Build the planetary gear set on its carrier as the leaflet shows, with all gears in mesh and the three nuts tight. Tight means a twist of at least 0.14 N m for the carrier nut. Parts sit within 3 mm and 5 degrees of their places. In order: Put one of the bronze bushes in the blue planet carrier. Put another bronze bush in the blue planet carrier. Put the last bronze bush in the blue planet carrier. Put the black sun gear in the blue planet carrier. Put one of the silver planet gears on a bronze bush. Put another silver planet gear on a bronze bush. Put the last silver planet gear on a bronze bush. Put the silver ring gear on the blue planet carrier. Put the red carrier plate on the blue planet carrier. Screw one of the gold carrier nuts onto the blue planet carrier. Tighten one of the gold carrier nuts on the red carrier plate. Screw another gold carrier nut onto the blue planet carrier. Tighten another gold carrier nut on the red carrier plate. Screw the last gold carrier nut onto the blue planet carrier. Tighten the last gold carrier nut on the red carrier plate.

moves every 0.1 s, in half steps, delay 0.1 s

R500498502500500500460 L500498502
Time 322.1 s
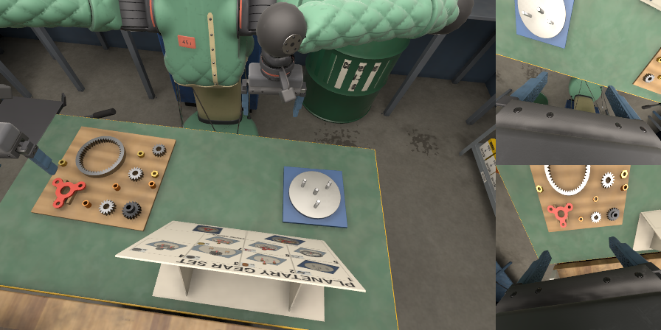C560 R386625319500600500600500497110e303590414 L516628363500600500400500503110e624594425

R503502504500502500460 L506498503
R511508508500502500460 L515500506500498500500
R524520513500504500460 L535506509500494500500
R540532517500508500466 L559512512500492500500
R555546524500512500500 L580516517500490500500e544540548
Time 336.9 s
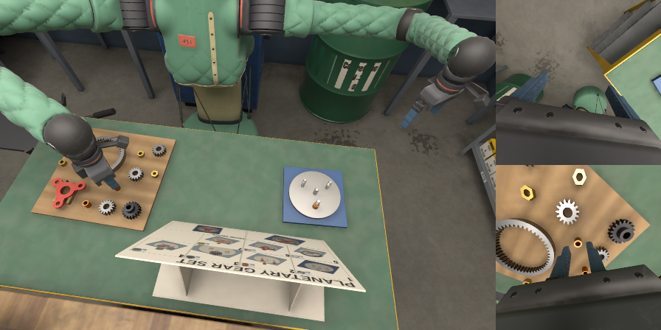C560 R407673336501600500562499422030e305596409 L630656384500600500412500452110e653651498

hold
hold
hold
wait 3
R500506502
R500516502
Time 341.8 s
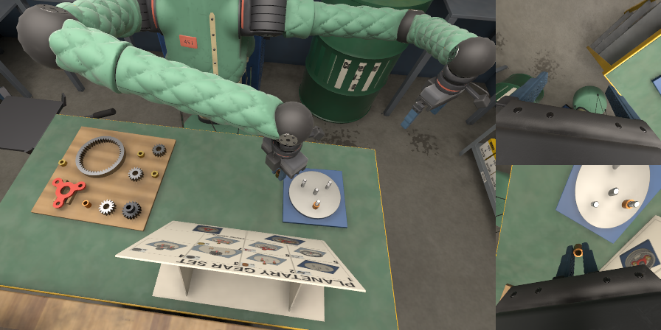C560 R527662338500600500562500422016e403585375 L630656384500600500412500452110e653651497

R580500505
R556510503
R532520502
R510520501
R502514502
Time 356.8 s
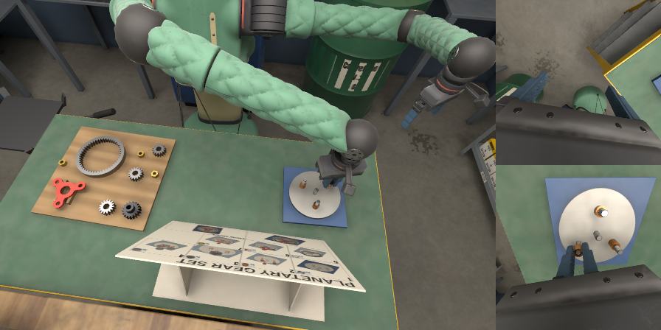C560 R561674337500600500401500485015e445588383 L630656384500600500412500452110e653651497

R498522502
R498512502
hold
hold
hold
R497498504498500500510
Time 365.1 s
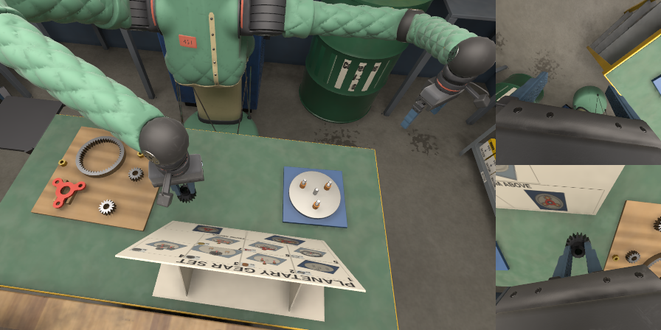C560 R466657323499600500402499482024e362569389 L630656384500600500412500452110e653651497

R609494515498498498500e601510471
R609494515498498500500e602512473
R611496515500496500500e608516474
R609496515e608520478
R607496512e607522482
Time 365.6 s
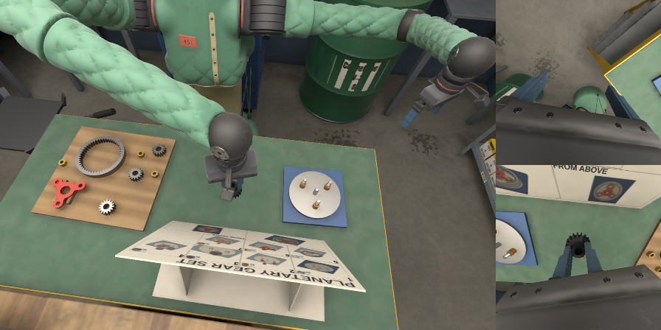C560 R496657327499600500402499480024e386570383 L630656384500600500412500452110e653651497

R607496512498498498500e607524486
R609496515
R609494515498496500500
R609494515
R607496514
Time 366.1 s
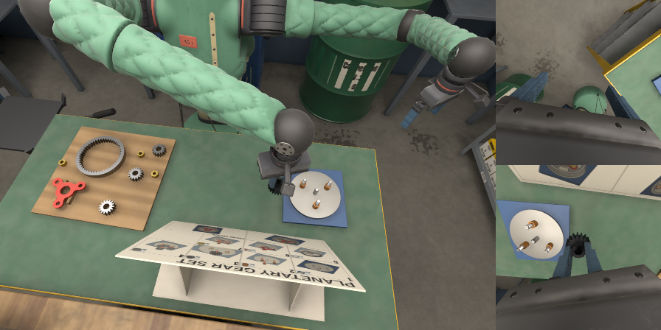C560 R525657330499600500403500478024e412574381 L630656384500600500412500452110e653651497

R599496513500498498500
R587498512
R557510508
R533520506
R514518504
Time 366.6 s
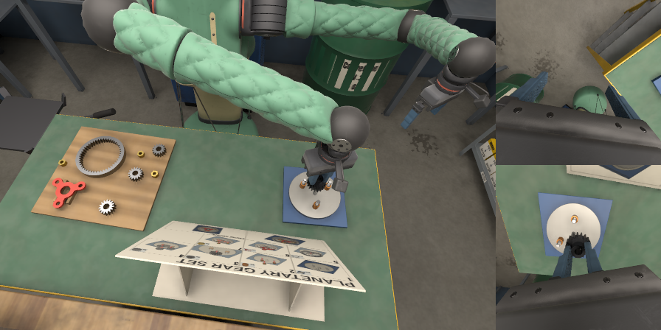C560 R550659333500600501403500476024e434580383 L630656384500600500412500452110e653651497

R502510502e528520500
R498504502
hold
hold
hold
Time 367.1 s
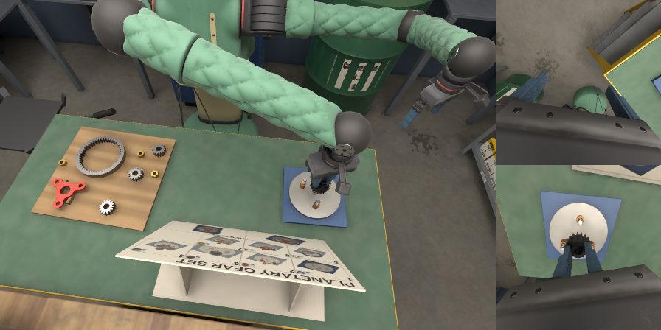C560 R552662333500600500403500476024e436582383 L630656384500600500412500452110e653651497

hold
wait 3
R497504504
R496514503498498500500
R496520503
R498520502
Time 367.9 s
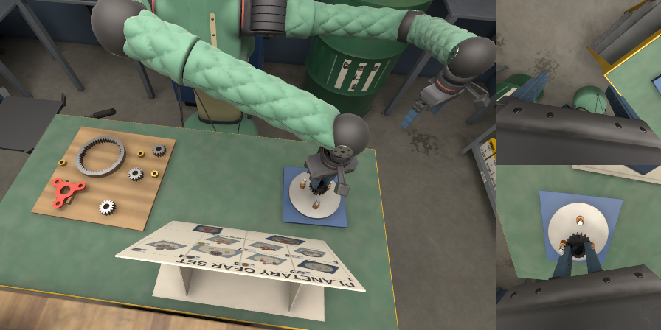C560 R551665333500600500403500476024e436583382 L630656384500600500412500452110e653651497

R499518504
R499518504
R498520502
R496524501
R496520501
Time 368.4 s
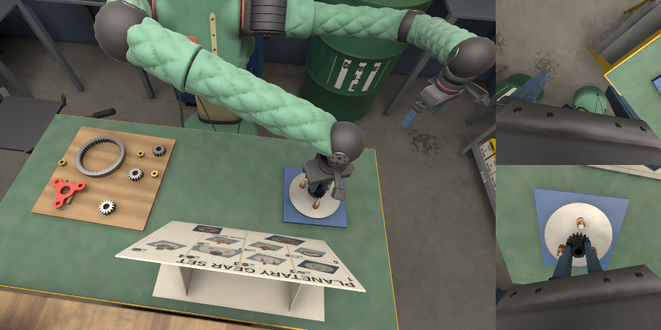C560 R552672333500600500403500476024e437585381 L630656384500600500412500452110e653651497

R498510502
R498502502
hold
hold
R498498502500500500510
hold
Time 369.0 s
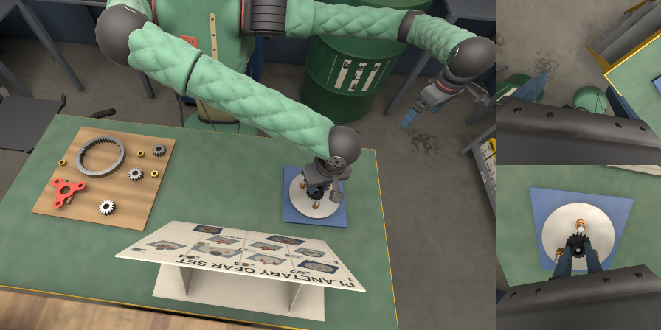C560 R552674333500600500403500476024e437587380 L630656384500600500412500452110e653651497

hold
hold
R498490502
R497480504
R496462503
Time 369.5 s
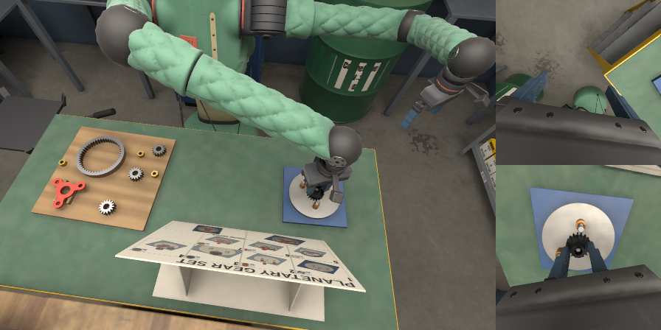C560 R552674333500600500403500476034e437587380 L630656384500600500412500452110e653651497

R492440503
R479436507500502500521
R460452515
R435476522
R412492527e434472497
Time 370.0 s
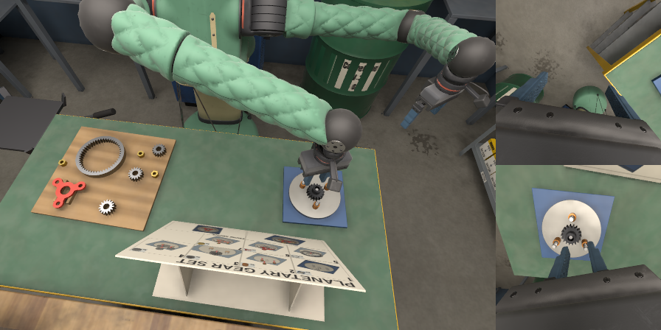C560 R546662335500600500403500476034e431580382 L630656384500600500412500452110e653651497

R399502533500502500500
R392502536
R392504536502502500500
R395504534502502500500
R391506534
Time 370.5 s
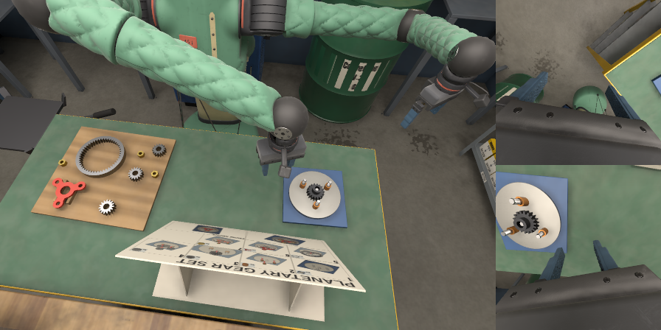C560 R519663343500600500403500478055e407570383 L630656384500600500412500452110e653651497

R391504534500502500500e418482513
R393504534
R394504536500502502500
R390504536502504502500
R391504534
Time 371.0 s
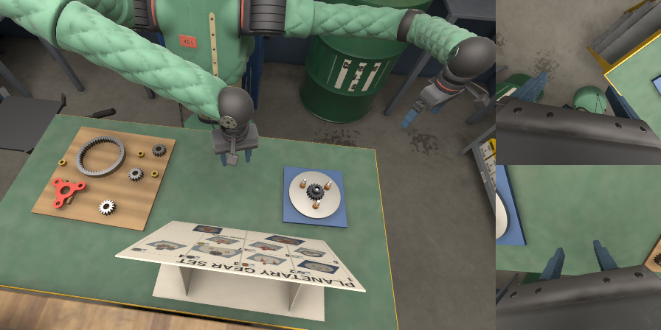C560 R491665351500600499402500479055e381564388 L630656384500600500412500452110e653651497

R393506534e418496523
R393504534500502500500
R395502534
R395504534
R393504534500502502500e416506537
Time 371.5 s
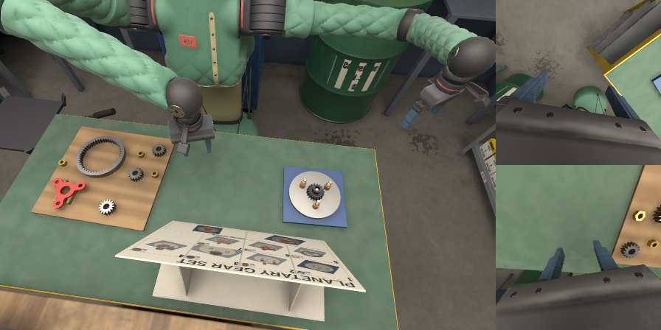C560 R463667360500600499402500481055e355561397 L630656384500600500412500452110e653651497

R391506534e416506541
R397506533502502500500e420510542
R407504530502502500500e426514539
R428512525
R451522516
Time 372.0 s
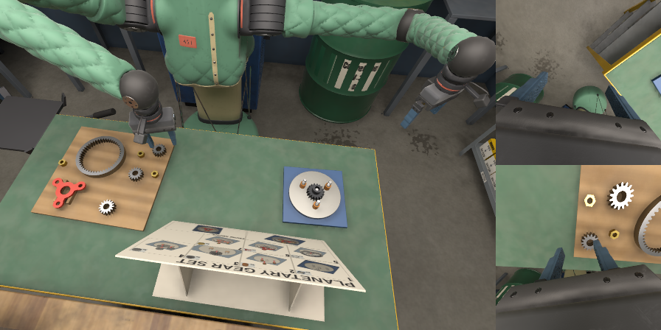C560 R437669368500600500401500483055e331563410 L630656384500600500412500452110e653652497

R475524509
R489520505
R498510502
R498504502
hold
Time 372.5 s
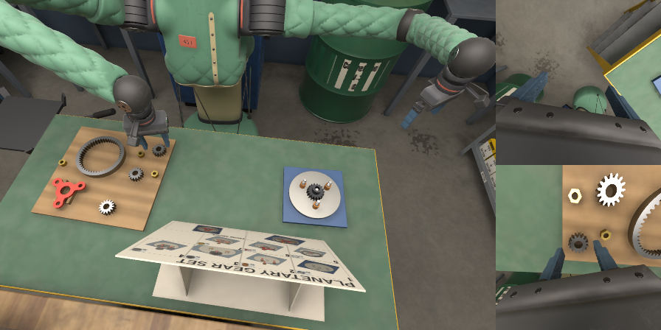C560 R433674369500600500401500483055e325566411 L630656384500600500412500452110e653652497

R497498504
hold
hold
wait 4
R498506502
R498516502500502500500
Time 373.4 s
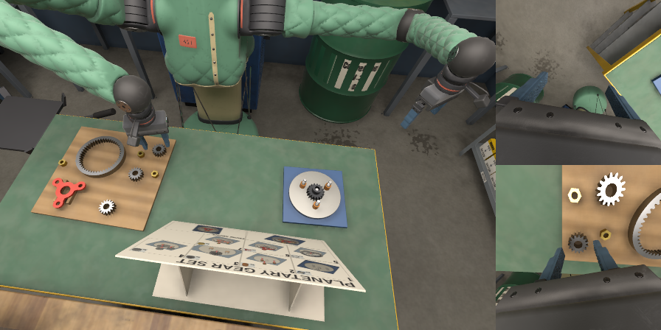C560 R432675369500600500401500483055e325566411 L630656384500600500412500452110e653652497

R498526502
R498530502
R498524502
R500514502e514502486
hold
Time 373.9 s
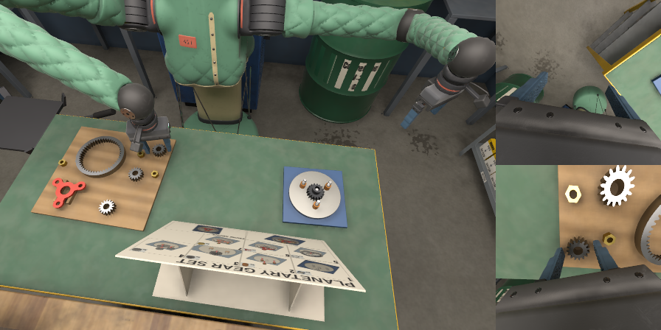C560 R432681369500600500401500484055e326569408 L630656384500600500412500452110e653652497

hold
R498498502
R498498502498500500460
R498498502498500500460
R498498502500500500460
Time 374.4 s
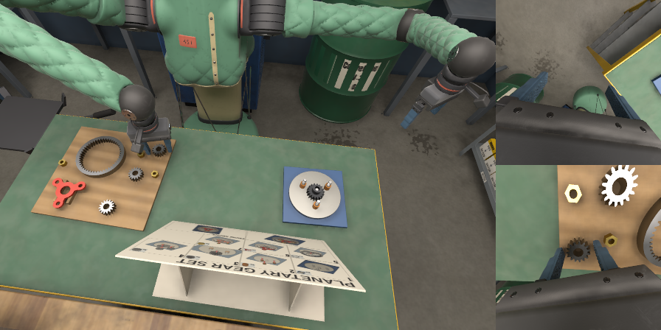C560 R432682369500600500401500484055e327568408 L630656384500600500412500452110e653651497

hold
hold
hold
R498496502500500500460
R498496502500500500490
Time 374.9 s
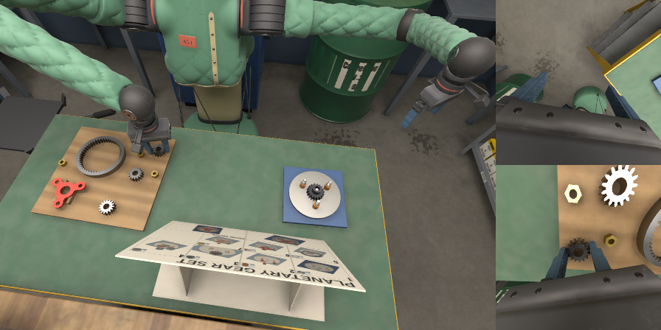C560 R432682369500600500401500484041e327568408 L630656384500600500412500452110e653651497

R500496502500500500490
R500498502500500500490
hold
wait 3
R498486502
R498472502
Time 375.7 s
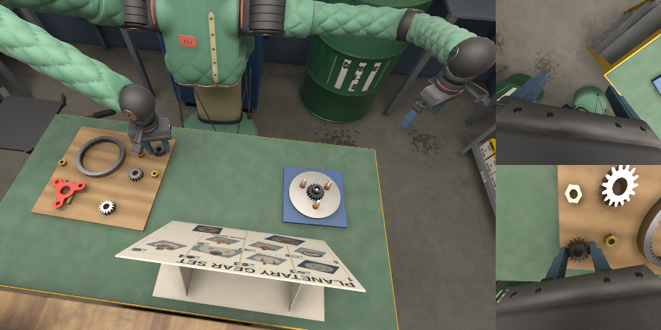C560 R432682369499600500401500484041e327568408 L630656384500600500412500452110e653651497

R498448502
R500428502
R504420499e501476520
R515426496e515476510
R538448487500502500500e540480487
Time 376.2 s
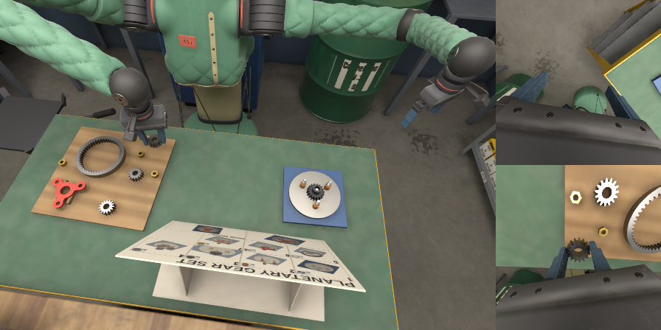C560 R433667368500600500401500484041e325564413 L630656384500600500412500452110e653652497

R564470476e566484462
R585490467500502500500e588490445
R596494462500502498500e599494439
R598498463498504498500
R600496463498504498500
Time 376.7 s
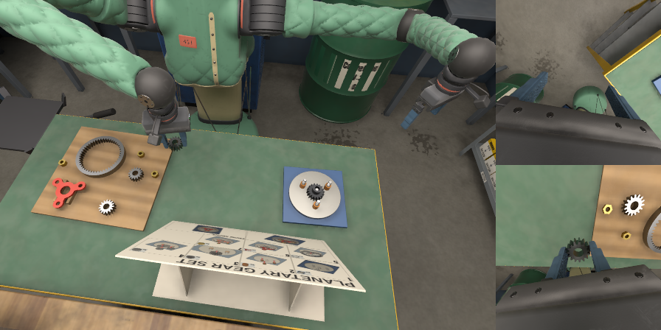C560 R453662360500600501401500486041e342559406 L630656384500600501412500452110e653651497

R598498463498504500500
R600498461
R602496461498504500500e609514454
R602496461500504498500e610518458
R602496461500504498500
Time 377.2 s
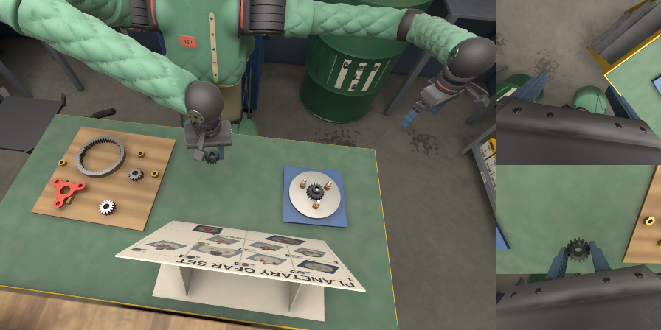C560 R480662350499600500401499490041e367560394 L630656384500600500412500452110e653651497

R600496461498504498500
R602498461
R600496461498504500500
R598498461
R602496461498504500500e614540475
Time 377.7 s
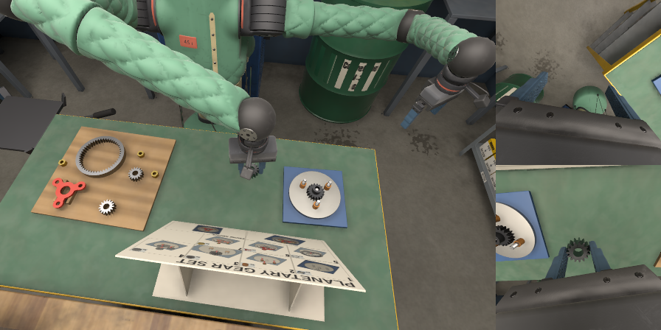C560 R508661339499600500400499493041e393565386 L630656384500600500412500452110e653652497

R600498461498504498500e616540481
R600494461498504498500
R600496461
R596496460498504500500
R588498463
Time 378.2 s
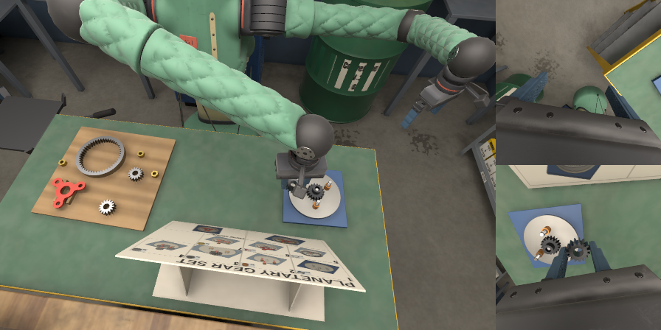C560 R535662329500600500400500496041e420574382 L630656384500600500412500452110e653651497

R575500470498502500500
R553510479498502500500
R530518488
R509518495
R500514500
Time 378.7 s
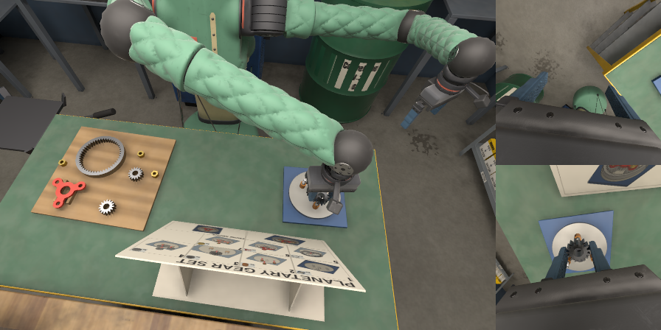C560 R551665323499600500400499498041e439585382 L630656384500600500412500452110e653651497

hold
hold
R498496502
hold
hold
hold
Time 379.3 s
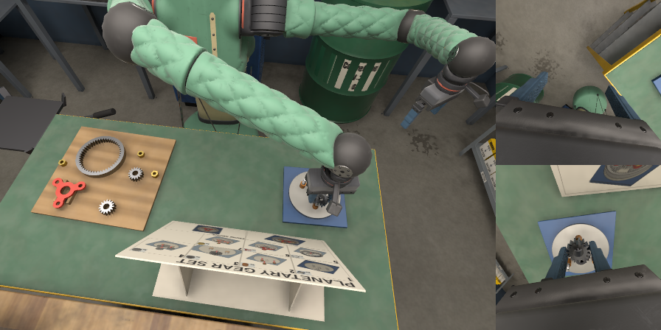C560 R551667323500600500400500498041e440586382 L630656384500600500412500452110e653651497

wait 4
R497504504
R497514504502500498500
R496526501
R496532501
R497528504
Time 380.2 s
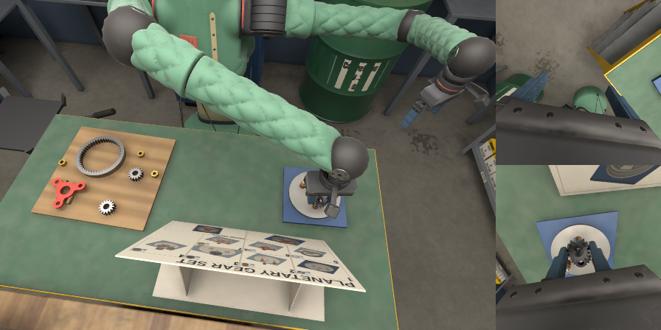C560 R551670322500600501400500498041e440588381 L630656384500600500412500452110e653651497

R499516504
R499514504
R498518502
R498516502
R498510502
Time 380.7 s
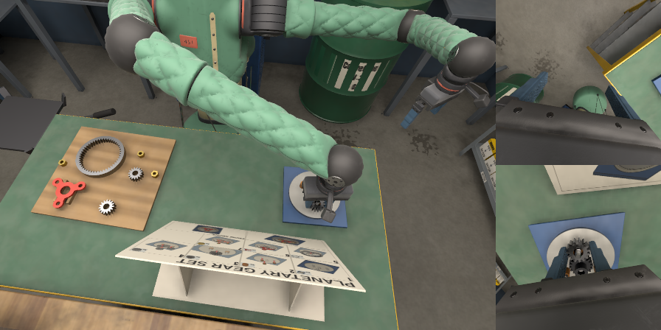C560 R551677323500600501400500498041e440591379 L630656384500600500412500452110e653651497

hold
hold
hold
R496498501498502500510
hold
